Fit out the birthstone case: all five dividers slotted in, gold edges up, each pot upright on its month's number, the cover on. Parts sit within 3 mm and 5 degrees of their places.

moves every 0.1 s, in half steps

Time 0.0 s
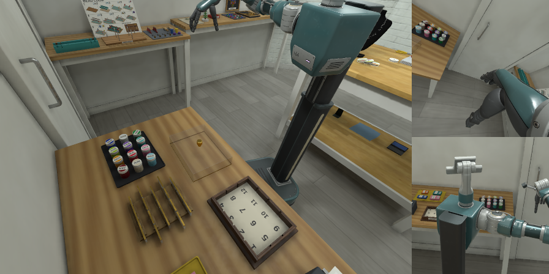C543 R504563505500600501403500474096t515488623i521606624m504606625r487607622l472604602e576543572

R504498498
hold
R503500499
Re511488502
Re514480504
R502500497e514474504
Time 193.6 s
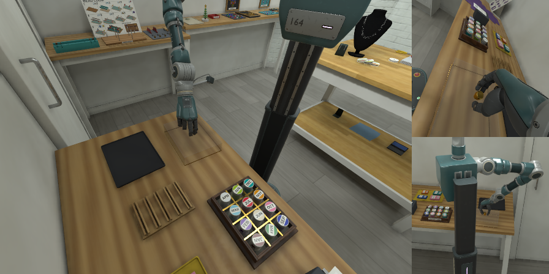C543 R492628398500600500518500402025t515525625i524564626m506566625r490540566l479539560e472520476

Rt500505500i500494500m500495500
Rt500505500i500494500m500495500
Rt500505500i500498500m500494500
Rt500501500m500494500
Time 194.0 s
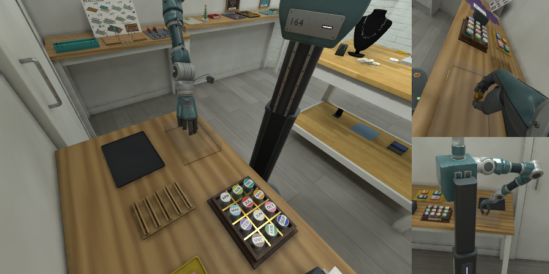C543 R492627398500600500518500402017t515529625i524559626m506561626r490540566l479539560e472520476

Rt500509497i499494498m500497498r500500499l500500499
Rt501517495i498490497m499494496r500500497l500500497
Rl501500497
Rt501517495i498491497m499493497r500500497
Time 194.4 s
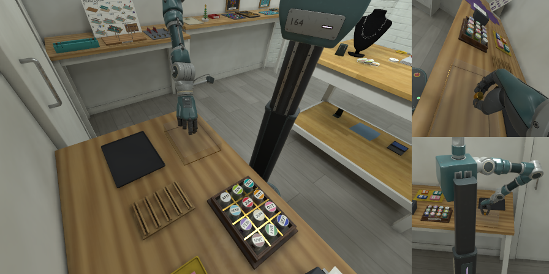C543 R492628398500600500518500402014t515530624i524558626m506560625r490540563l479539557e472520476

Rr500500497l501501498
Rt502517495m500492497l501500498
Rr500500497l500500498
Rt502518495i498491497r500500497l500500498
Rl501498499
Rt502518494m500492496
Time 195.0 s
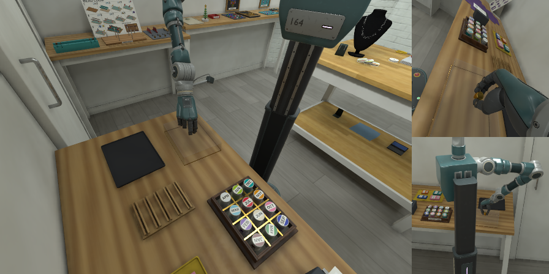C543 R492627398500600500518500402014t515530625i524558626m506560626r490540559l479539554e472520476

hold
hold
Ri498490496
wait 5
R504472498
R505444492
R519430467
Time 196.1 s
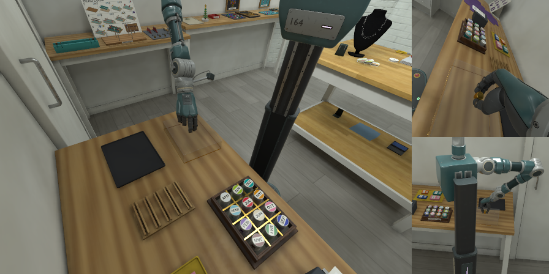C543 R492622397500600500518500402014t515530624i524558626m506560625r490540559l480538554e471515475

R536434440
R553448413
R566466397500498500500
R571482389500496500500
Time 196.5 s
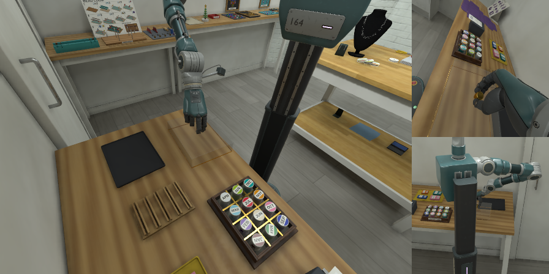C543 R501612381500600500519500402014t515530624i524558626m506560625r490540559l480538554e473527474

R573490385498496499500
R573496385498496499500
R571498386
R571498386500498500500
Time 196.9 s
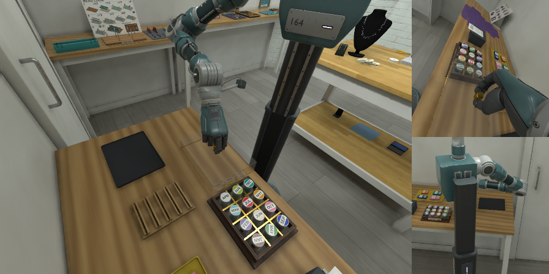C543 R516611357500600500521500402014t515530624i524558626m506560625r490540559l480538554e481559456

R572496387500498500500
R573496390500496500500
R572496392
R565498399
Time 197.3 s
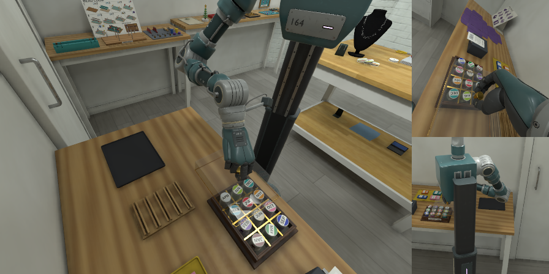C543 R529611335500600501523501403014t515530624i524558626m506560625r490540559l480538554e492575430

R559498412
R544500435497498501500
R530500457
R515500481
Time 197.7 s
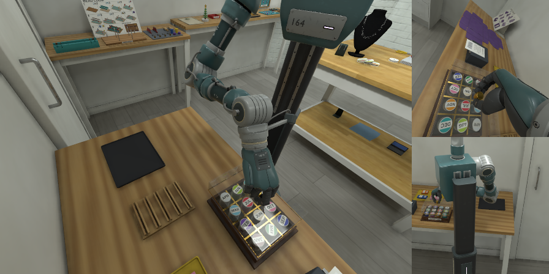C543 R539611317500600500524500403014t515530624i524558626m506560625r490540559l480538554e500578414

R506498494500500500500
hold
hold
hold
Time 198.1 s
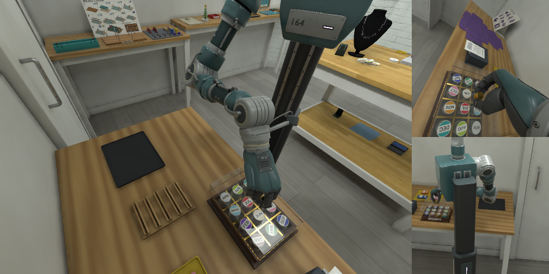C543 R540611316500600500524500403014t515530624i524558626m506560625r490540559l480538554e500578413

hold
R503498502
R505498503
hold
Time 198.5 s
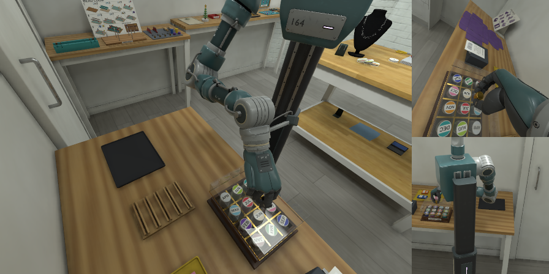C543 R540611316500600500524500403014t515530624i524558626m506560625r490540559l480538554e500579413

hold
hold
R502500501
R503504502498500499500
R506508506497502498500
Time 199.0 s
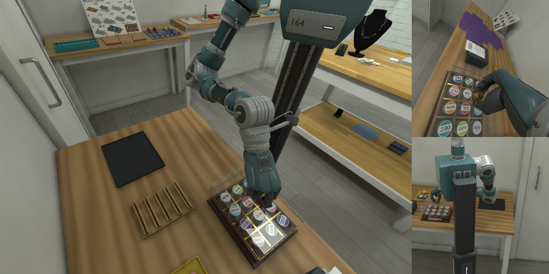C543 R540612317500600500524500403014t515530624i524558626m506560625r490540559l480538554e500579414

R506508506
R504508505498500499500
R503510502
R503510502
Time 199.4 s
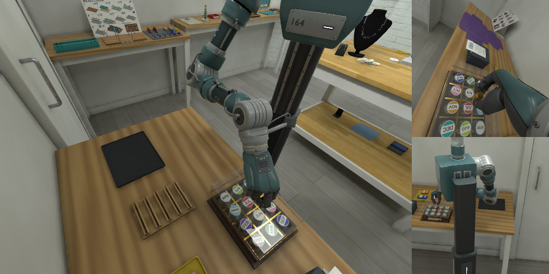C543 R541614318502600498524498403014t515530624i524558626m506560625r490540559l480538554e501579416

R504510500
R504510500
R503508499
R502508501
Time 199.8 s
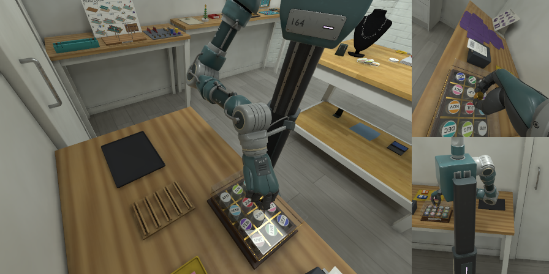C543 R541617318502600498524498403014t515530624i524558626m506560625r490540559l480538554e501580416

R502510501
R502510501
R503508499
R504508500
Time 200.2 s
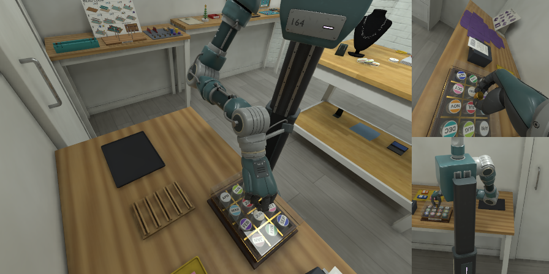C543 R541619318502600498524498403014t515530624i524558626m506560625r490540559l480538554e502580417

R504510500
R502510501
R502510501
R503510502
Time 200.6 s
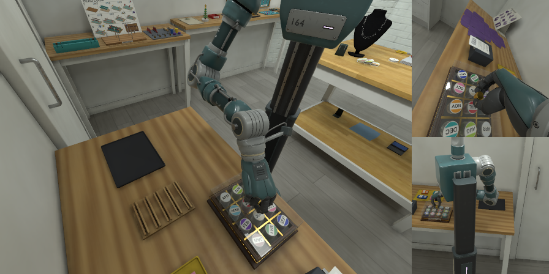C543 R541622318502600498524498403014t515530624i524558626m506560625r490540559l480538554e502580417

R504510500
R504510500
R502510501
R502510501
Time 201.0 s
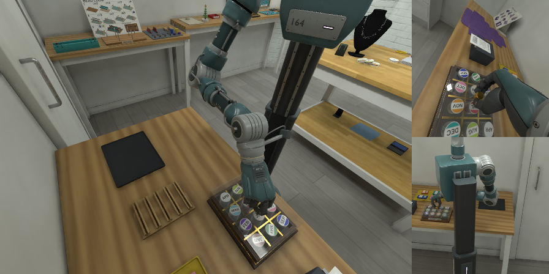C543 R541624317502600498524498403014t515530624i523558626m506560625r490540559l480538554e503581418

R503510502
R503496502
R505494503500500500500
hold
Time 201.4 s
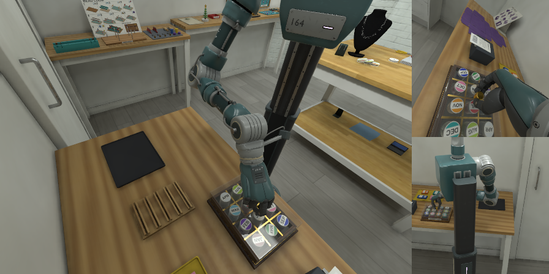C543 R540625317502600498524498403013t515531624i523558626m506561625r490540559l480538554e503581418

hold
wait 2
R504496500t502514496i498492497m500493497l500500501
Rt501505499i499497499m500497499l500500501
Rt500499500i500501500m500501500l501500500
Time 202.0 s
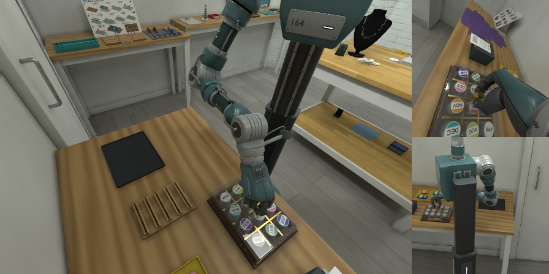C543 R541624317502600498524498403015t515530624i523559626m506561625r490540559l479538554e503581418

Rt500499500i500501500l500500499
Rt500499500i500502500m500502500
Rt500498500i500503500m500502500
R502494501t500495500i500506500m500504500r500500501l501500501
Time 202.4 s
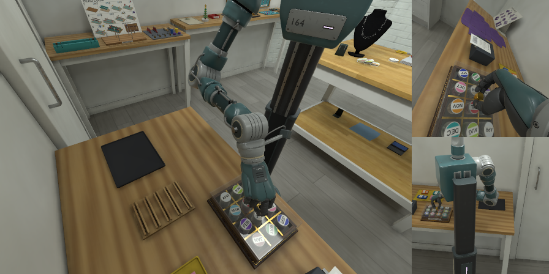C543 R541624317502600498524498403019t514529624i523561626m506564626r490540558l479538553e503581418

R502486501t500490500i500513500m500510500r500500503l501500502
R502462501t501486500i500516500m500514500r500500504l500501504
R501436506i500514500
R498414515t500494500l500500502
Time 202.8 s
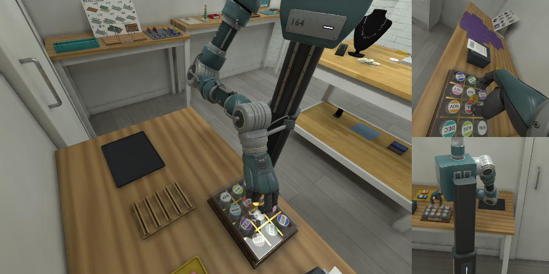C543 R541614318501600498524498403048t515515625i523578626m506578626r491540562l479539557e502580417

R495406530r500500502l500500502
R493430552
R489466569r500500502
R491490566r500500502l500501501
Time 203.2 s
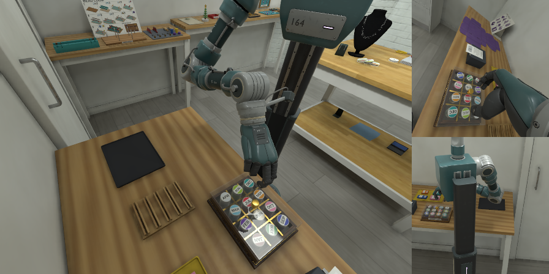C543 R539602328501600498524497403050t515514625i523580626m506579626r491540564l479538559e496577423

R494498551
R498500525
R502500508
R503500499
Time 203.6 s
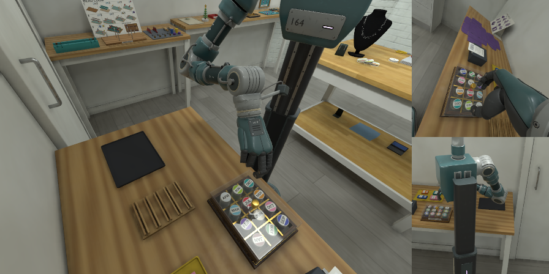C543 R538602335502600498524498403050t515514625i523580626m506579626r491540566l479539559e494576429

hold
hold
hold
hold
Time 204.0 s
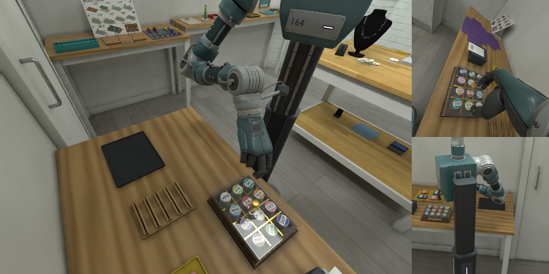C543 R537602335502600498524498403050t515514625i523580626m506579626r491540566l479539559e494576429

hold
hold
hold
hold
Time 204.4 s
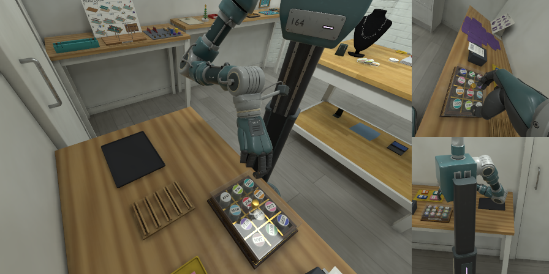C543 R538602335502600498524498403050t515514625i523580626m506579626r491540566l479539559e494576429

done
